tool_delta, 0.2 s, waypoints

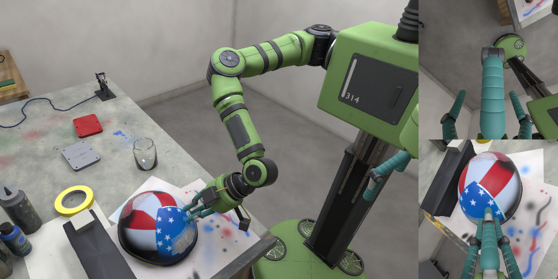R -44 599 442, -70 71 5, -1 -8 100, 19. L 297 323 272, 0 100 0, -60 0 80, 102. Camera 708, 0 62 78, 100 -1 0

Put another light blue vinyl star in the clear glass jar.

R497499504501501499500 L500500500
